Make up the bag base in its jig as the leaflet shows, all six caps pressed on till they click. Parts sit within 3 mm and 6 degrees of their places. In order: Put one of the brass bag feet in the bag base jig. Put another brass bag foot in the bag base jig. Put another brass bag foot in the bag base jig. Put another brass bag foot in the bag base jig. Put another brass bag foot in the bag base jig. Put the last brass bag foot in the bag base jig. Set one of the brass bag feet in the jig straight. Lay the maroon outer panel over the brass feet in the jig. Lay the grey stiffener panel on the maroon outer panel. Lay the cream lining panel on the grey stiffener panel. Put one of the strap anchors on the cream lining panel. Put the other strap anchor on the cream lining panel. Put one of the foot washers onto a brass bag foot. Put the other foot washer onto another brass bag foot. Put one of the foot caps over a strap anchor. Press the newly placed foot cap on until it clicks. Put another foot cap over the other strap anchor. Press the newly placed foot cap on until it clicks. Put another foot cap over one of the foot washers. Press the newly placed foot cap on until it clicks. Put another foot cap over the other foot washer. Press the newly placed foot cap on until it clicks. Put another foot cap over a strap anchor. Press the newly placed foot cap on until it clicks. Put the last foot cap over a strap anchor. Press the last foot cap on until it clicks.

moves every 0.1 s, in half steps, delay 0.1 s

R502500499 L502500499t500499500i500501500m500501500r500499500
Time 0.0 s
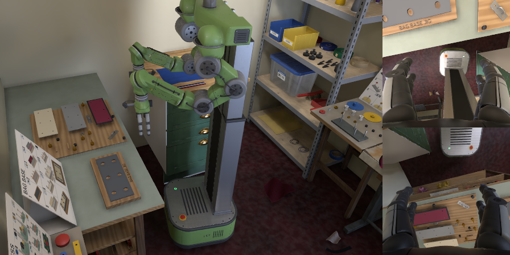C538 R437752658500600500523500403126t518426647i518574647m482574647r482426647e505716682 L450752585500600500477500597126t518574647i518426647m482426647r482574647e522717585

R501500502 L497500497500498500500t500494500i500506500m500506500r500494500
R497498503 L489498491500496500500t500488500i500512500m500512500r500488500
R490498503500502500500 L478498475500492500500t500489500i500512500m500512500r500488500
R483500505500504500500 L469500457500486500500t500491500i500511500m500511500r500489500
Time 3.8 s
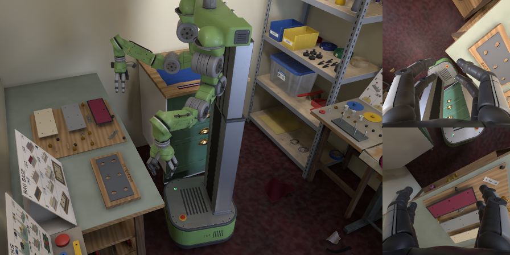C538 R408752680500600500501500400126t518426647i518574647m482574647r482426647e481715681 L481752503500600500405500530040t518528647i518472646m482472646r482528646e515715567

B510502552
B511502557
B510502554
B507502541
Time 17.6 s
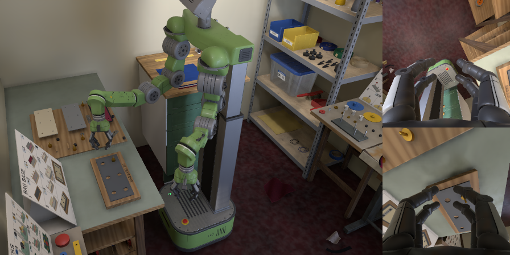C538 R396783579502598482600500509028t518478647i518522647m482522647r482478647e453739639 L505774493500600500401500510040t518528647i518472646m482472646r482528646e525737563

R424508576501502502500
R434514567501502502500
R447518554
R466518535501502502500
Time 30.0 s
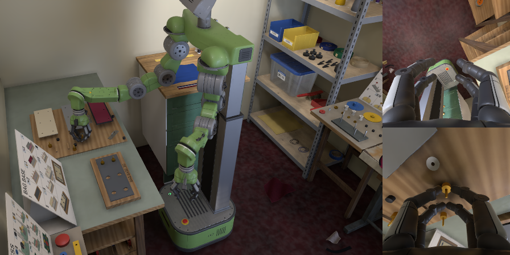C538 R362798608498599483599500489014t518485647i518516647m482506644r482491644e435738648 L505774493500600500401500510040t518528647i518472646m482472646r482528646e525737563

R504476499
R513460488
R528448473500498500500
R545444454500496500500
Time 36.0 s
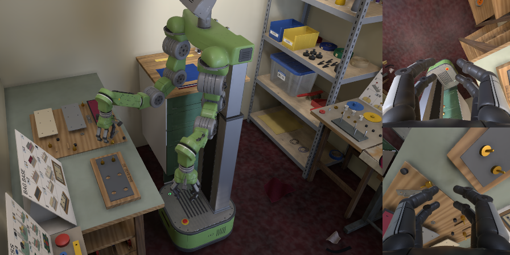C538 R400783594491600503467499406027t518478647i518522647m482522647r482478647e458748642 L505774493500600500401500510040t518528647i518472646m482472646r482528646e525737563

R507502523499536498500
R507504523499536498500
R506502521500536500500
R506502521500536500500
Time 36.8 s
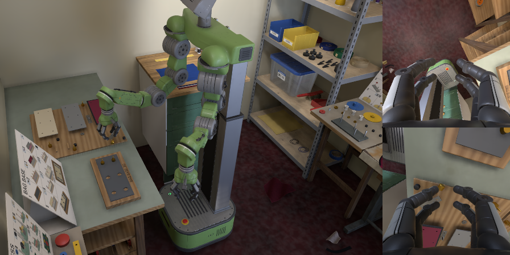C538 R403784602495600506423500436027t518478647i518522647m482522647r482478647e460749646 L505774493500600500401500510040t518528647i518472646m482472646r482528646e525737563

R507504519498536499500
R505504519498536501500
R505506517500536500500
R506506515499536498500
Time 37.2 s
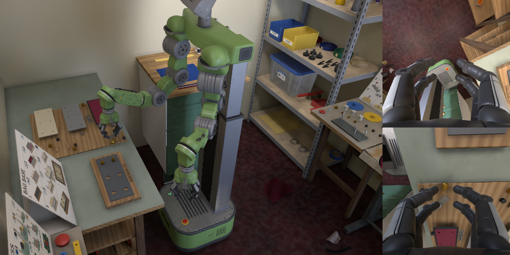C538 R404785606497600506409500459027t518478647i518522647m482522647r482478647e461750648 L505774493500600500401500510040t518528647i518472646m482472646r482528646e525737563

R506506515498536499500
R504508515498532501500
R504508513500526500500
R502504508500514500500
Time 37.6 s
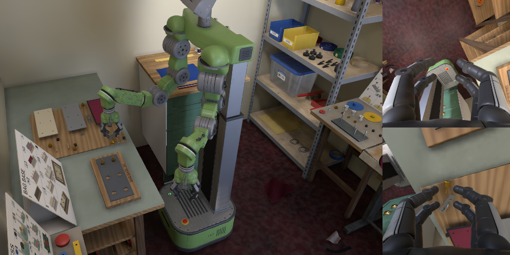C538 R405787609499600505401500483027t518478647i518522647m482522647r482478647e462751650 L505774493500600500401500510040t518528647i518472646m482472646r482528646e525737563

hold
R501500502
R501500502500500500500
hold
R503502503500504500500
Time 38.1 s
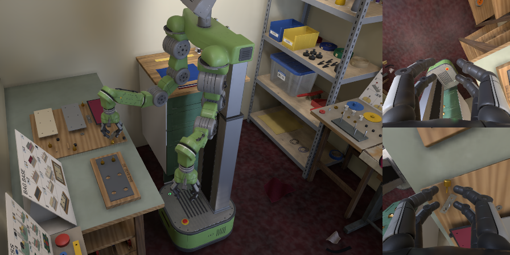C538 R405788609499600505401500487027t518478647i518522647m482522647r482478647e462751651 L505774493500600500401500510040t518528647i518472646m482472646r482528646e525737563

R504506505500506500500
R501506504500506500500
hold
R501498502
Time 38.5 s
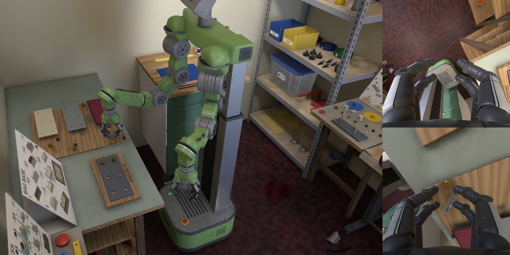C538 R405789610500600506400500491027t518478647i518522647m482522647r482478647e462752651 L505774493500600500401500510040t518528647i518472646m482472646r482528646e525737563

hold
R501500504
R499508504502504501500e499498498
R497518505506508500500e499500496
R499528502e499504498
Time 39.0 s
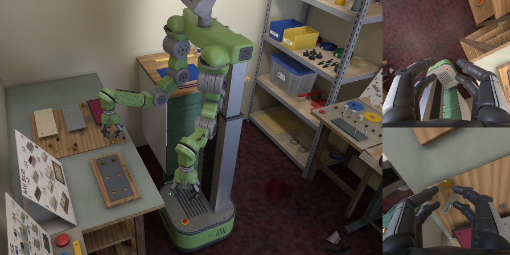C538 R405790610499600507400500493027t518478647i518522647m482522647r482478647e463752651 L505774493500600500401500510040t518528647i518472646m482472646r482528646e525737563

R499532502502504501500e502510499
R501530502
R502524501
R501516502500500500500
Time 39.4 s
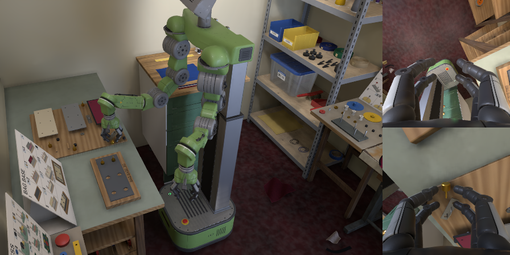C538 R404797610499600509400500495027t518478647i518522647m482522647r482478647e463754651 L505774493500600500401500510040t518528647i518472646m482472646r482528646e525737563

R501508504
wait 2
R501500502
Rt500505500i500495500m500495500r500505500
hold
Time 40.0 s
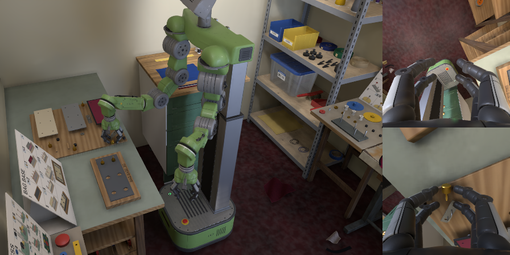C538 R404798610499600509400500495027t518478647i518522647m482522647r482478647e463755651 L505774493500600500401500510040t518528647i518472646m482472646r482528646e525737563

Rt500505500i500495500m500495500r500505500
Rt500505500i500495500m500495500r500505500
Rt500505500i500495500m500495500r500505500
Rt500501500i500499500m500495500r500505500
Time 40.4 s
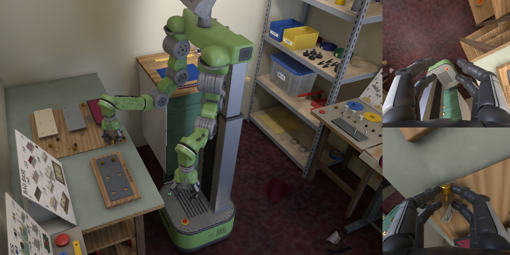C538 R404798610499600509400500495017t518484647i518517647m482517647r482483647e463755651 L505774493500600500401500510040t518528647i518472646m482472646r482528646e525737563

Rt500500499m500495500r500505500
Rm500495500r500505500
Rm500495500r500505500
Rm500495500r500506500
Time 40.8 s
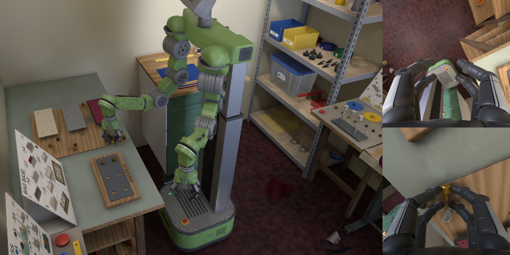C538 R404798610499600509400500495017t518484647i518517647m482511647r482489647e463755651 L505774493500600500401500510040t518528647i518472646m482472646r482528646e525737563

Ri500498500r500503500
Rt500504499i500493498m500495498r500505498
Rt500506498i500489496m500493496r500507496
Rt500506498i500490496
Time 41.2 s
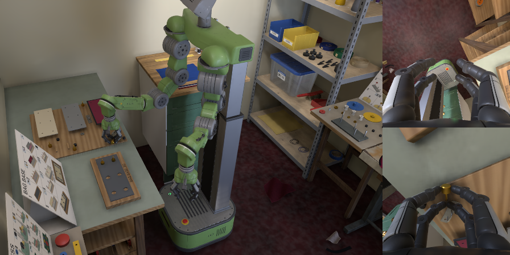C538 R404798610499600509400500495016t518484647i518516647m482507647r482493647e463755651 L505774493500600500401500510040t518528647i518472646m482472646r482528646e525737563

Rt500507498i500490497m500493497r500507497
Ri500491497m500493497r500507497
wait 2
R501490502
R501478502
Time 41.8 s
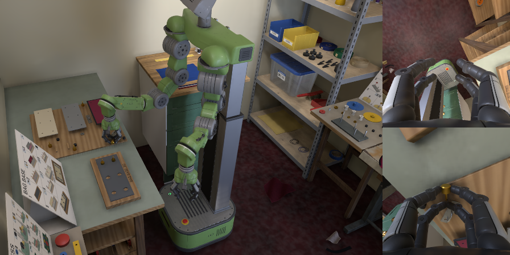C538 R404798610499600509400500495014t518485647i518515647m482506646r482494646e463755651 L505774493500600500401500510040t518528647i518472646m482472646r482528646e525737563

R499464502500496500500
R495458504500492500500
R487462504500484500500
R478470504500474500500
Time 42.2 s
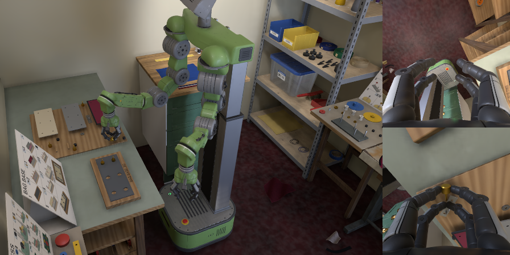C538 R404792610499600509400500493014t518485647i518515647m482506646r482494646e462752650 L505774493500600500401500510040t518528647i518472646m482472646r482528646e525737563

R476480503499468498500e486478494
R474484503498466499500e484478496 Le500500500
R472486504498466501500
R472490504498466501500
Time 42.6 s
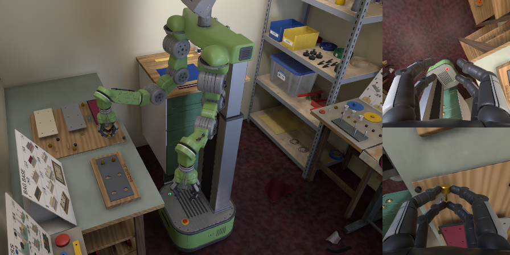C538 R398787611498600508404501471014t518485647i518515647m482506646r482494646e459747649 L505773493500600500401500510040t518528647i518472646m482472646r482528646e525737563

R474494503498466501500
R474494503498464501500
R476496503500464500500
R475496501498466501500
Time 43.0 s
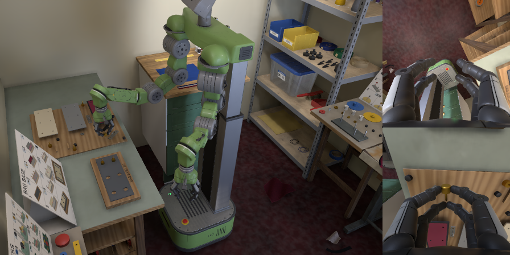C538 R393786611496600507415500448014t518485647i518515647m482506646r482494646e456745649 L505774493500600500401500510040t518528647i518472646m482472646r482528646e525737563

R475498501498466501500
R476498503498466501500
R478500502500466500500
R478500502500464500500
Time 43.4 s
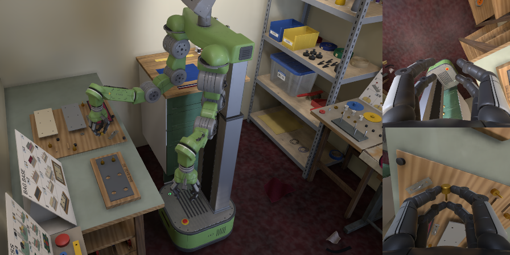C538 R387786611495600505431500428014t518485647i518515647m482506646r482494646e453744648 L505774493500600500401500510040t518528647i518472646m482472646r482528646e525737563

R478500502498464501500
R478502502498466501500
R478502502500466500500
R480504502500466500500
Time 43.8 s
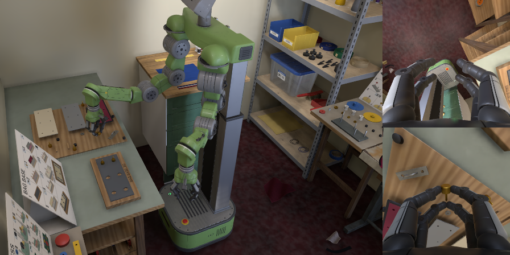C538 R382786611494600503451500413014t518485647i518515647m482506646r482494646e450742648 L505774493500600500401500510040t518528647i518472646m482472646r482528646e525737563

R478504502498466501500
R480506504498466501500
R482508503500470500500
R487510504500476500500
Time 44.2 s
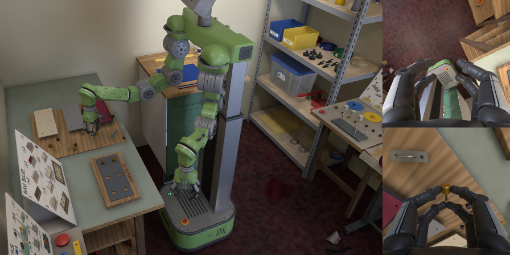C538 R377787611494600501475500403014t518485647i518515647m482506646r482494646e446741647 L505774493500600500401500510040t518528647i518472646m482472646r482528646e525737563

R492508502500484500500
R497508503500490500500
hold
R501500502
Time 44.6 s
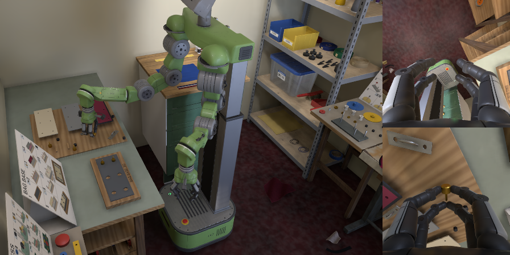C538 R375790611495600501488500401014t518485647i518515647m482506646r482494646e445741647 L505774493500600500401500510040t518528647i518472646m482472646r482528646e525737563

hold
hold
R501498502499498504500i500492497m500494497r500506497
R502500501500498508500t500506498i500493498m500495498r500505498
R504502501502500514500
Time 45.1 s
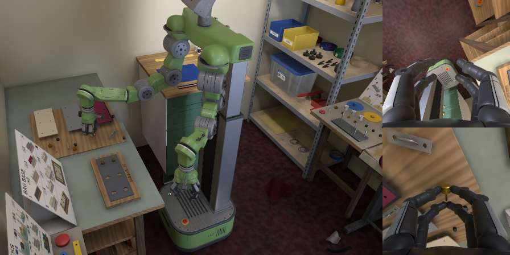C538 R375790611493600501489500401014t518485647i518515647m482506646r482494646e445741647 L505774493500600500401500510040t518528647i518472646m482472646r482528646e525737563

R506502500502500522500t500505498i500494498
R507502502502500531500m500496498r500504498
R509504502503500534500
R509506502504500536500
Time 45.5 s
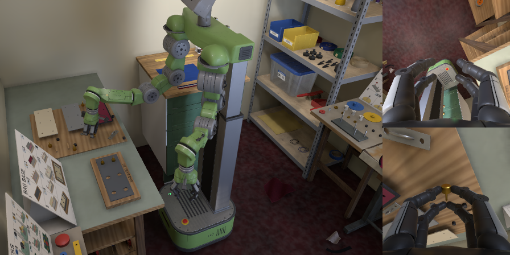C538 R375790611478598502490500401015t518485647i518516647m482506646r482494646e453746649 L505774493500600500401500510040t518528647i518472646m482472646r482528646e525737563

R509506502504500536500
R509506502502500537500
R508508500503500539500
R508508500505502538500
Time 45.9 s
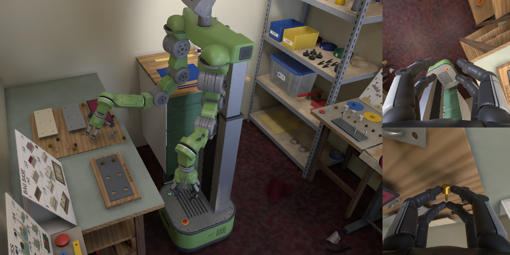C538 R376792611454589505490500401015t518485647i518516647m482507646r482494646e465754653 L505774493500600500401500510040t518528647i518472646m482472646r482528646e525737563

R509508502504500536500
R509508502504500536500
R509508502502500537500
R508508500502500535500
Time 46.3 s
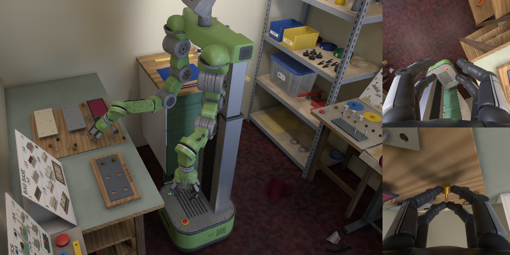C538 R377793611432573508489500401015t518485647i518516647m482507646r482494646e475759658 L505774493500600500401500510040t518528647i518472646m482472646r482528646e525737563

R509508502502500529500
R506504500502500520500
R504504501501498512500
R501508504
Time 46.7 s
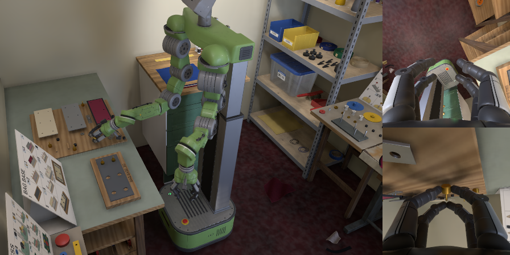C538 R378794610418557509489499401015t518485647i518516647m482507646r482494646e480762662 L505774493500600500401500510040t518528647i518472646m482472646r482528646e525737563

R501510504501500502500
R502506501
R506504500
R507502502
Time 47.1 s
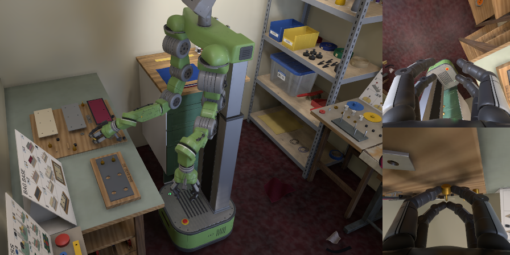C538 R378795610417555509489500401015t518485647i518516647m482507646r482494646e481763663 L505774493500600500401500510040t518528647i518472646m482472646r482528646e525737563

R507502502
R506500500
R506500500t500503499i500495499m500497499r500503499
Rt500501500i500498500m500499500r500501500
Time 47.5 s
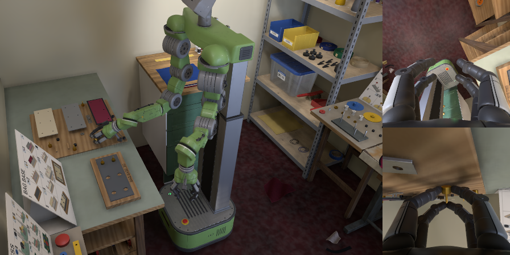C538 R379796610417555509489500401014t518485646i518516647m482507646r482494646e481763663 L505774493500600500401500510040t518528647i518472646m482472646r482528646e525737563

Rt500499500i500501500m500501500r500499500
Rt500499500i500501500m500501500r500499500
Rt500498500i500502500m500502500r500498500
Rt500497500i500503500m500503500r500497500
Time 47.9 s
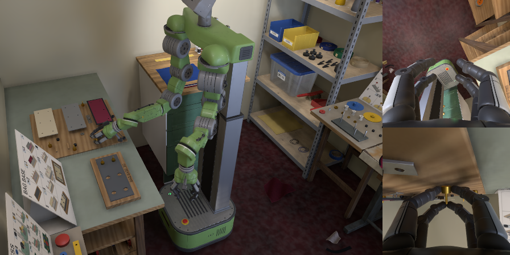C538 R379796610417555509489500401017t518484647i518517647m482508646r482493646e481763663 L505774493500600500401500510040t518528647i518472646m482472646r482528646e525737563

Rt500494500i500506500m500508500r500492500
Rt500494500i500509499m500512500r500487500
Rt500497500i500508499m500511500
Ri500503499
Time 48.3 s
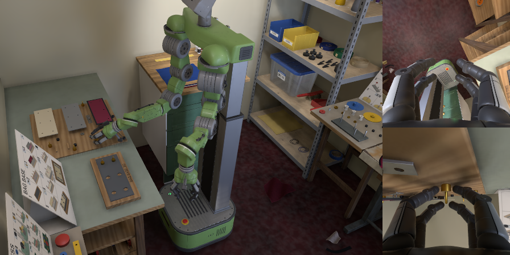C538 R379796610417555509489500401028t518478647i518522647m482515646r482486646e481763663 L505774493500600500401500510040t518528647i518472646m482472646r482528646e525737563

R501496504t500501500i500498500
R501486504
R501474502i500497500r500499500
R500460500
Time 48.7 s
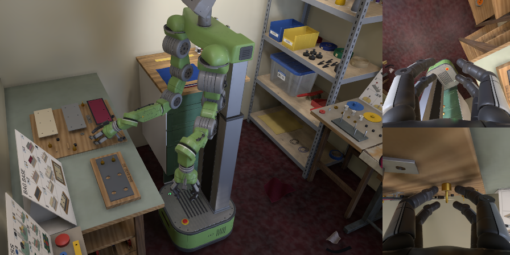C538 R379795610417555509489500401030t518478647i518524646m482522646r482479646e482763664 L505774493500600500401500510040t518528647i518472646m482472646r482528646e525737563

R502454501i500499500
R501468502499500496500
R499488502500500494500
R497496503499500488500
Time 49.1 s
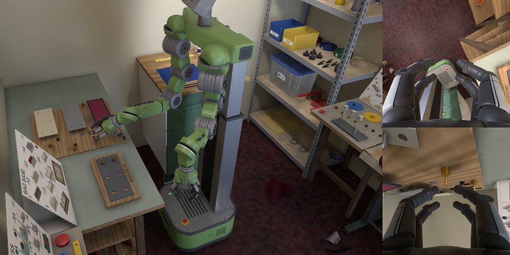C538 R380787610418556508490500401028t518478647i518522646m482522646r482478646e481762663 L505774493500600500401500510040t518528647i518472646m482472646r482528646e525737563

R497498503497500482500
R497498503497500474500
R495498504498500469500
R494496502497500468500
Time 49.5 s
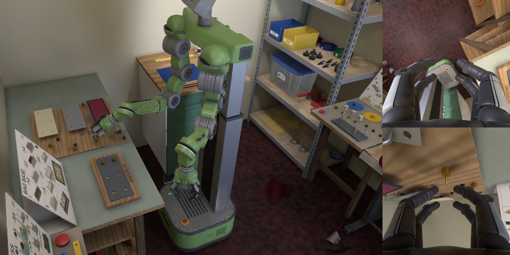C538 R379787611425566508490500401028t518478647i518522646m482522646r482478646e478760661 L505774493500600500401500510040t518528647i518472646m482472646r482528646e525737563

R494496502497500468500
R492496502497500466500
R493498504497502466500
R494498502497502466500
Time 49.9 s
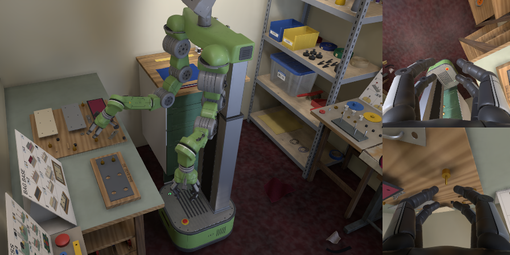C538 R378787610443582506490500401028t518478647i518522646m482522646r482478646e470756655 L505774493500600500401500510040t518528647i518472646m482472646r482528646e525737563

R494498502497500466500
R495500504495500468500
R495498504496500470500
R497498503496500472500
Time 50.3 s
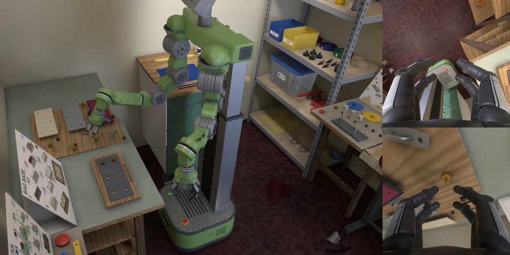C538 R377788611464593504489500401028t518478647i518522646m482522646r482478646e460751651 L505774493500600500401500510040t518528647i518472646m482472646r482528646e525737563

R497498503497500476500
R499500502500500484500
R499500502499500490500
hold
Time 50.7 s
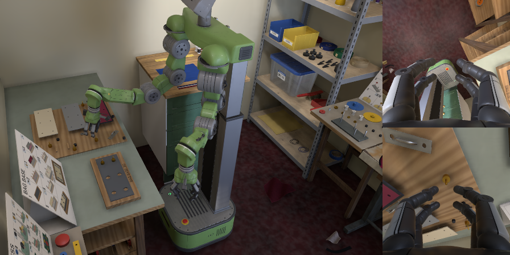C538 R377788611481598502489500401028t518478647i518522646m482522646r482478646e452746649 L505774493500600500401500510040t518528647i518472646m482472646r482528646e525737563

hold
R502498501
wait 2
R502500501
R504502501
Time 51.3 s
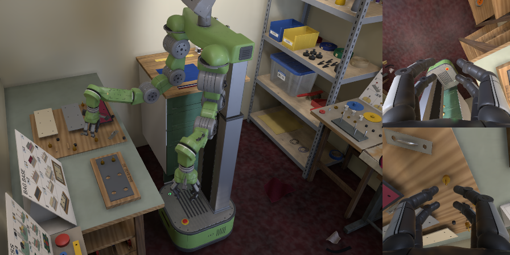C538 R377788611483599502489500401028t518478647i518522646m482522646r482478646e451745649 L505774493500600500401500510040t518528647i518472646m482472646r482528646e525737563

hold
hold
hold
R501508502
R500518500
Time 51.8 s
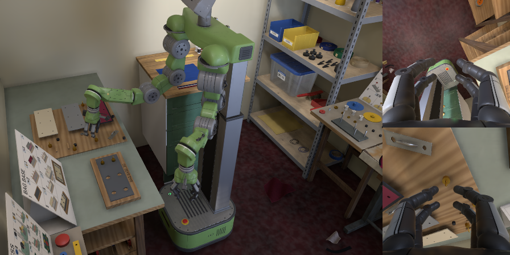C538 R377788611483599502489500401028t518478647i518522646m482522646r482478646e452745649 L505774493500600500401500510040t518528647i518472646m482472646r482528646e525737563

R500526500
R501530502
R503530503
R502524501
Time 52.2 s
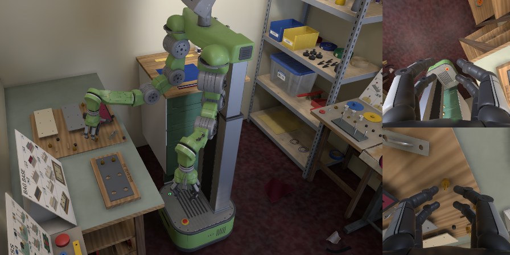C538 R377794610483599502489500401028t518478647i518522646m482522646r482478646e452747649 L505774493500600500401500510040t518528647i518472646m482472646r482528646e525737563

R501516502
R501508502
hold
hold
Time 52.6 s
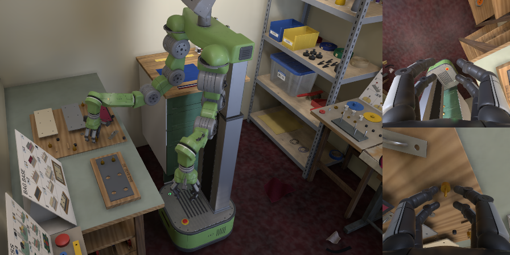C538 R377797610483599502489500401028t518478647i518522646m482522646r482478646e452748649 L505774493500600500401500510040t518528647i518472646m482472646r482528646e525737563

Rt500504499i500498500m500498500r500502500
Rt500506499i500492500m500493500r500508500
Rt500505500i500490500m500491500r500510500
Rt500504500i500495500m500496500r500505500
Rt500501500m500496500r500504500
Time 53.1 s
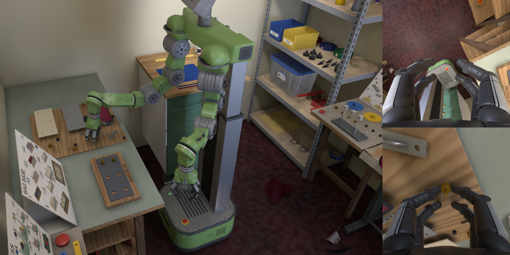C538 R377798610483599502489500401017t518483646i518516647m482516646r482484647e453749649 L505774493500600500401500510040t518528647i518472646m482472646r482528646e525737563

Rt500503499i500496498m500497499r500503499
Rt500505498i500491496m500493497r500507497
Ri500491497
Rt500506498i500491497m500495498r500505498
